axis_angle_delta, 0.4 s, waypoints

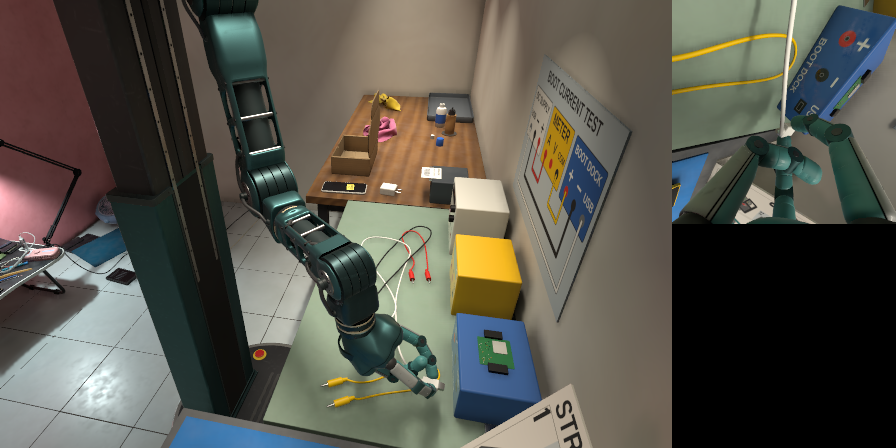R 473 -258 66, 74 4 -67, 67 3 74, 24, tips 0 29 107, 16 9 153, -12 7 151. Base. Camera 447 -690 629, -22 81 -54, 97 25 -2

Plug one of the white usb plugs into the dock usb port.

position: 0.5 1.4 -1.3; rotation: -0.07 -0.03 1.00 1.4; gripper: 1.0; index: -1.5 -0.9 -0.8; middle: 1.4 -0.8 -0.9
base: 0.0 0.0 0.0
